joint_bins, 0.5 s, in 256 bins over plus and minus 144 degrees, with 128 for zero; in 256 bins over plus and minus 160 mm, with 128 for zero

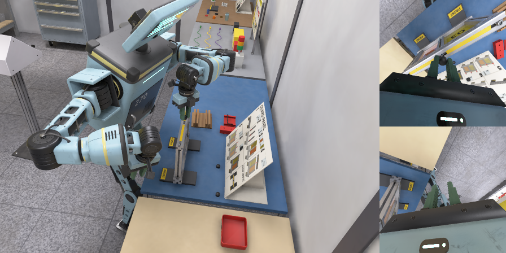R joints 119 79 -97 122 -75 104 74, 319 -384 230, -30 0 -95, -47 -87 14, 24. L joints 114 8 -80 111 99 -98 -99, 327 -33 279, 0 0 -100, 40 91 0, 19. Torso joints 466. Base. Camera 775 -950 1043, -33 71 -63, 88 46 6

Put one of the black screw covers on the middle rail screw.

128 128 128 128 128 128 128 56 127 128 127 128 127 128 128 1 128 128 128 128
